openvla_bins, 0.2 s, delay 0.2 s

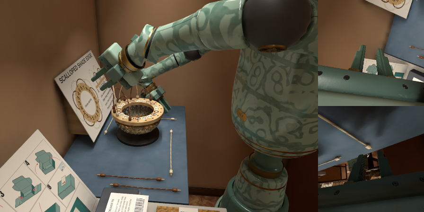R 42 17 1285, 62 78 6, 43 -40 81, 28. L -167 -68 705, -72 36 59, 63 70 33, 24. Base. Camera 651, 3 -89 -46

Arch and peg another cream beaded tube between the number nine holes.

128 128 128 127 129 128 64 128 128 128 128 128 128 56 128 128 128
